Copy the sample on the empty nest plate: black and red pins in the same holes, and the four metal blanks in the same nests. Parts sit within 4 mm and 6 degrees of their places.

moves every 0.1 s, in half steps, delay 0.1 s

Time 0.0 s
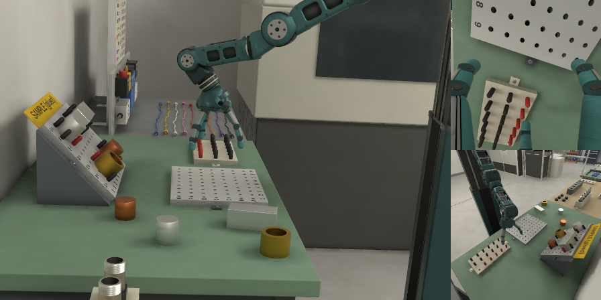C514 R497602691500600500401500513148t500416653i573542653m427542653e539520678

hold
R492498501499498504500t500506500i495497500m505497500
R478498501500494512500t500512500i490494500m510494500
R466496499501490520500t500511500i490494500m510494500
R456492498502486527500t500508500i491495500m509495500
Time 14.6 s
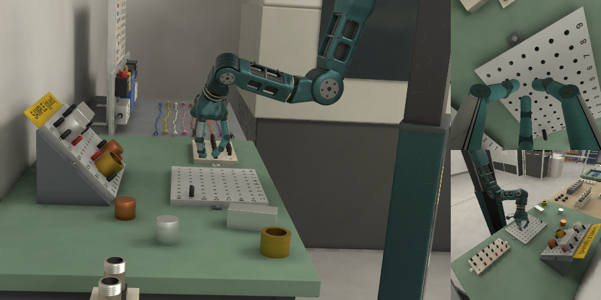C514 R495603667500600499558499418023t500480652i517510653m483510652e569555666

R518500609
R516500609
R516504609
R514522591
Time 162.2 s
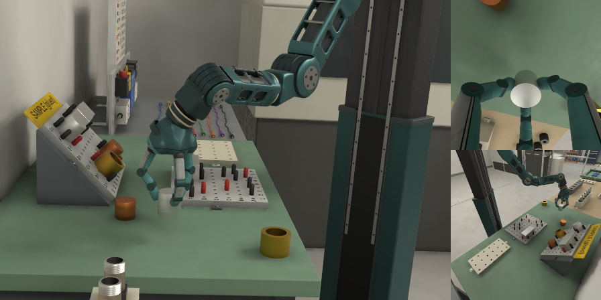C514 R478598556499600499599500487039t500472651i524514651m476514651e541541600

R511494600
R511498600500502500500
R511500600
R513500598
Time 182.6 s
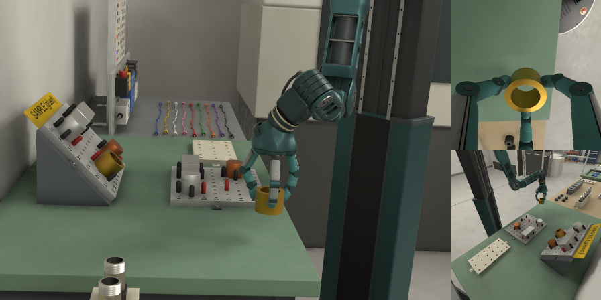C514 R529599565500600500587500450051t500466652i530517652m471516651e568554614

R483498603501518502500
R483498603500516500500
R483498603500516500500
R483498603503518501500
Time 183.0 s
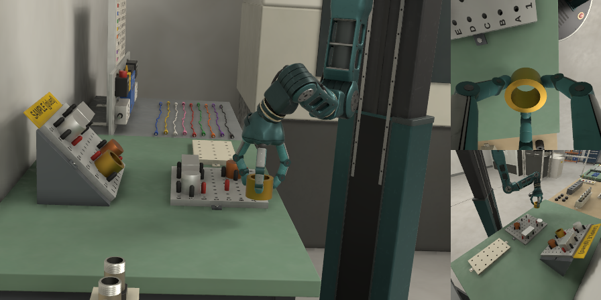C514 R525599588500600499580499440051t500466652i530517652m471516651e572557630

R483498603503518501500
R482498602501516502500
R483498601501516502500
R484498598503516501500
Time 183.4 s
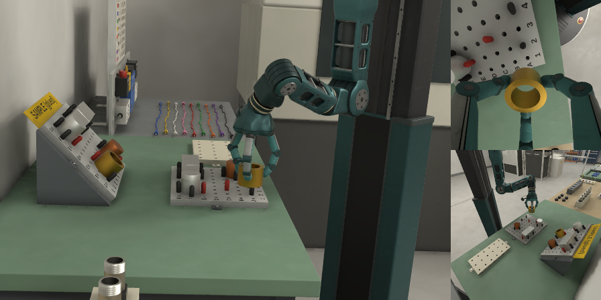C514 R521600610500600499571500430051t500466652i530517652m471516651e580557641

R485498588503514501500
R487502570501512502500
R492508548501508502500
R494508528
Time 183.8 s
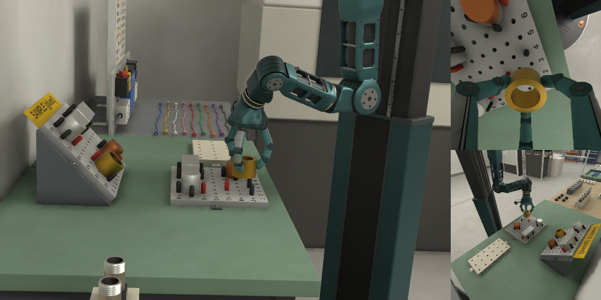C514 R518600628500600499563500423051t500466652i530517652m471516651e587556643

hold
hold
hold
R500500500500502500500
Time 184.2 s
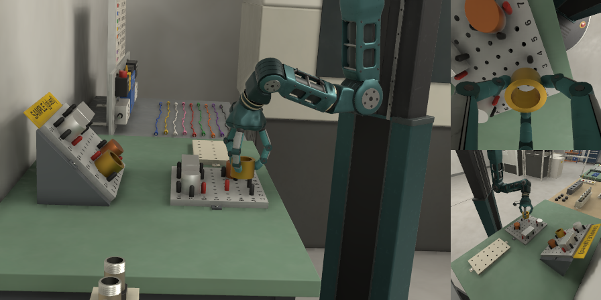C514 R518601630499600500563500422051t500466652i530517652m471516651e589556643

R499502503
R498502504
R498504501
R500506500
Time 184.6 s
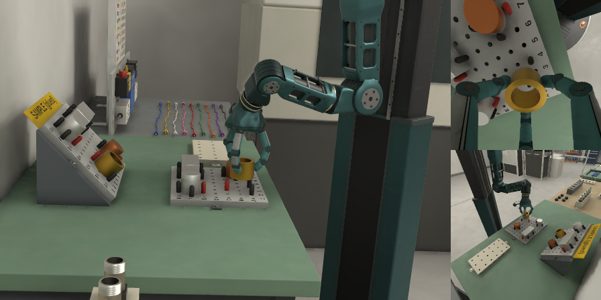C514 R517603631500600500562500422051t500466652i530517652m471516651e589556642

R500508500
R500508500
R502508499
R502508499
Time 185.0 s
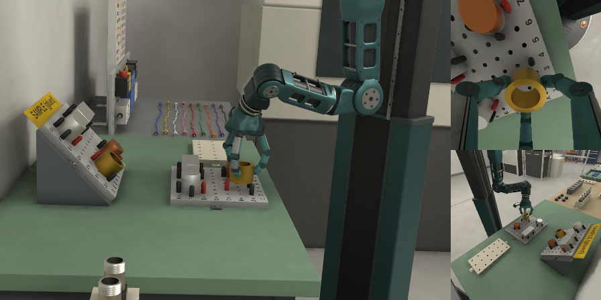C514 R517605631499600500562500422051t500466652i530517652m471516651e589556643

R500508500
R500508500
R500506500
R500506500
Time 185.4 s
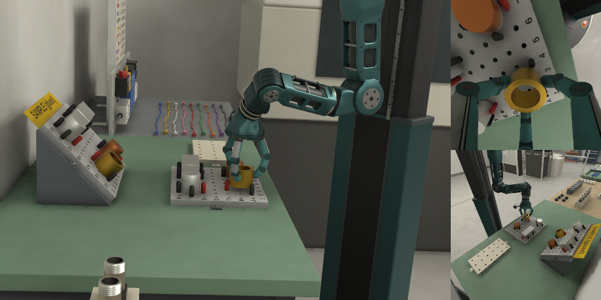C514 R517608630499600500562500422051t500466652i530517652m471516651e589556643

R501508502
R501508502
R500508500
R500508500
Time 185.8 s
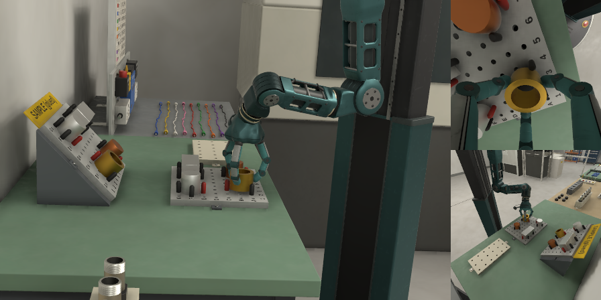C514 R517610631499600500562500422051t500466652i530517652m471516651e589556643

R500508500
R500504500
R502502499
hold
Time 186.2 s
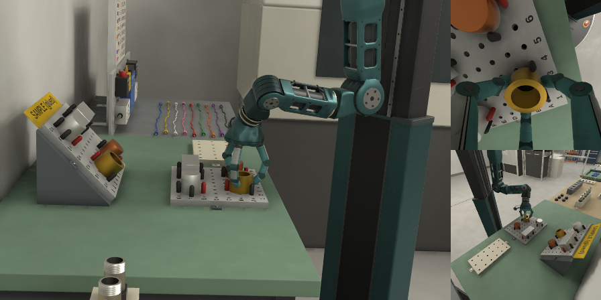C514 R517611631499600500562501422051t500466652i530517652m471516651e589556643

hold
R500504500t500516495i481488492m518489493
Rt500499500i499500500m501500500
R500502500i501500500m499500500
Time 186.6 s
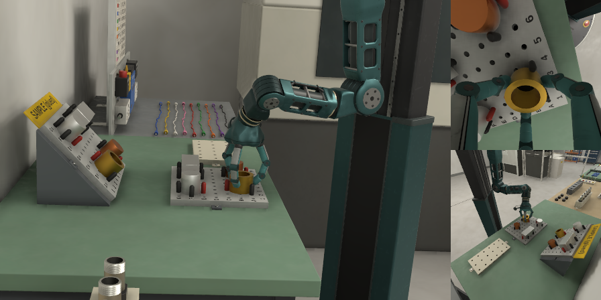C514 R517611631499600500562501422052t500465652i530517652m471517651e589556643

R500502500t500499500i501500500m499501500
R500500500t500499500i501501500m499501500
R500498500t500498500i501501500m498501500
R500494500t500491500i508504500m492505500
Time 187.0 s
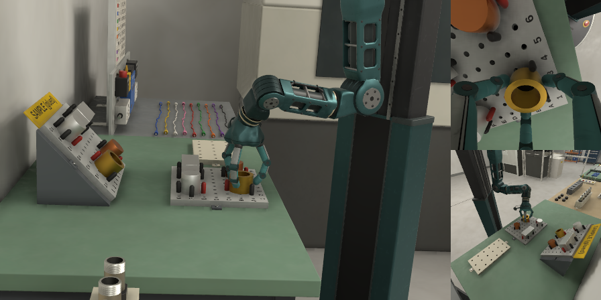C514 R517611631499600500562500422057t500463652i532519652m469518651e589556643

R500488500t500490500i509505500m490506500
R500472500m492504501
R500454500
R499432506500496500500
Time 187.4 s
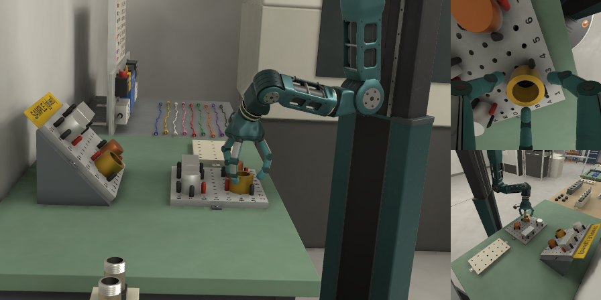C514 R517607631499600500562500422077t500453652i540523652m460523652e589556643

R494414513500492500500
R487410527502486499500
R479414542501478497500
R475422547500474500500
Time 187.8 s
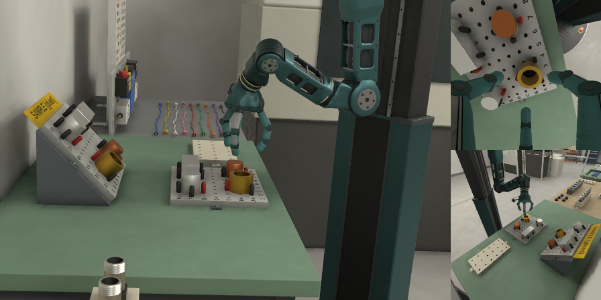C514 R515588635499600500569501427078t500452652i541524652m459524652e587557641

R477434546500476500500
R482452535502482499500
R487468525502488499500
R493482511
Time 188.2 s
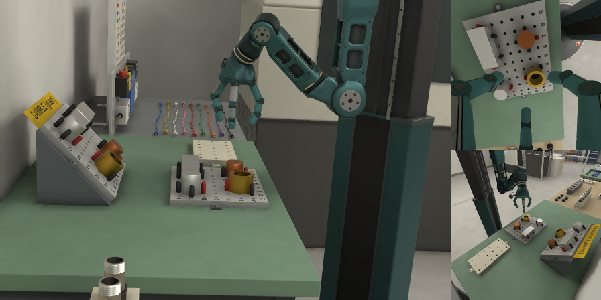C514 R511575644499600500579500439078t500452652i541524652m459524652e578557637

R499494503500498500500
hold
hold
hold
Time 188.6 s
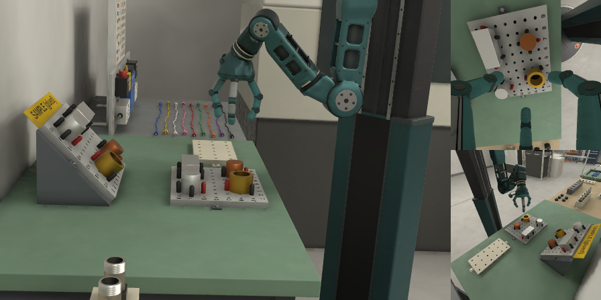C514 R510574645500600500581500441078t500452652i541524652m459524652e576557637

hold
hold
hold
hold
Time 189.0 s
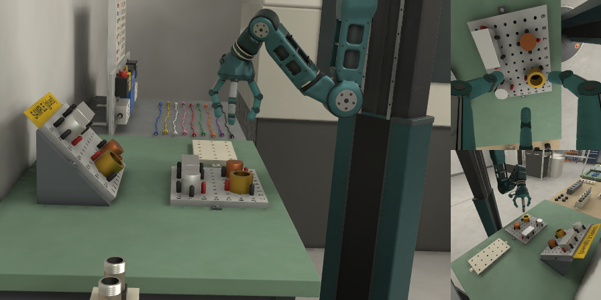C514 R510574645500600500580500441078t500452652i541524652m459524652e576557637

hold
hold
hold
hold
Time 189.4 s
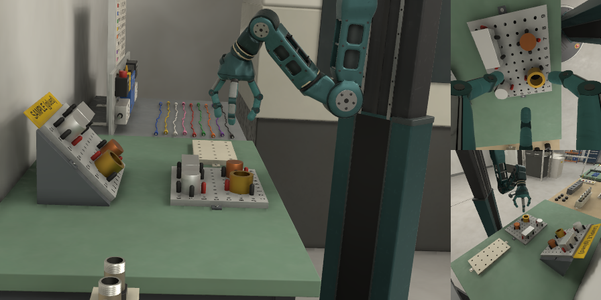C514 R510574645500600500580500441078t500452652i541524652m459524652e576557637

done
